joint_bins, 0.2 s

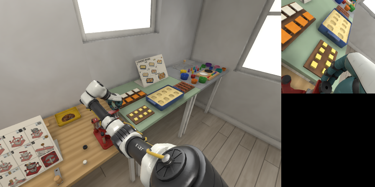R joints 44 22 61 -22 -107 86, 500 -525 218, 1 0 -100, -32 -95 0, 19, tips 14 27 124, 23 61 125, 6 62 125, -10 40 59, -21 40 53. Torso joints 445. Base. Camera 39 -81 746, 43 -71 -56, -86 -52 0

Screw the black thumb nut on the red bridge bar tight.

154 125 82 125 119 173 11 128 125 129 129 130 129 128 129 129 128 128 128 128 129 127 128 128 128 128
